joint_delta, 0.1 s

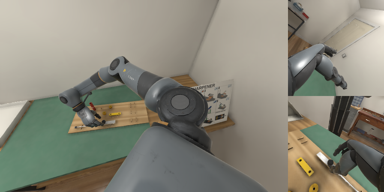R joints 79 39 -106 58 -52 91 61, 493 -159 913, -11 -32 -94, -87 49 -7, 22, tips 17 20 124, 26 74 125, 6 43 74, -13 40 67. L joints -46 80 68 137 -122 34 -40, 485 277 1347, 75 -67 -2, -66 -74 11, 96, tips 17 13 122, 29 -106 123, 6 -107 125, -18 -107 121. Torso joints 723. Base. Head -57 48. Camera 93 -66 1477, 37 -56 -74, -83 -55 0

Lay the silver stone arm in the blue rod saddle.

R487496497492495490492499t500499500i500500500m500500500r500500500 L500500500501500501501500 B500500500 E501500
